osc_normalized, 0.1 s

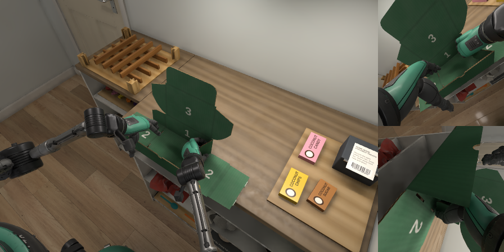R 605 -91 880, 71 -24 -66, 22 97 -11, 0, tips 15 37 125, 21 51 124, 5 51 124, -12 51 121, -28 52 109. L 486 67 971, 1 0 -100, -99 11 -1, 96, tips 15 12 123, 21 -105 125, 4 -106 126, -13 -106 122, -27 -102 104. Base. Camera 220 -337 1610, 49 39 -78, 57 -82 -5

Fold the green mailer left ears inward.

[0.000, 0.000, 0.000, 0.000, 0.000, 0.000, 1.00, 0.000, 0.000, 0.000, 0.000, 0.000, 0.000, 0.000, 0.000, 0.000, 0.000, 0.000, 0.000, 0.000, 0.000, 0.000, 0.029, 0.054, 0.012, -0.001, 0.006, -0.177, -1.00, 0.000, 0.000, 0.000, 0.000, 0.000, 0.000, 0.000, 0.000, 0.000, 0.000, 0.000, 0.000, 0.000, 0.000, 0.000, 0.000, 0.000, 0.000]
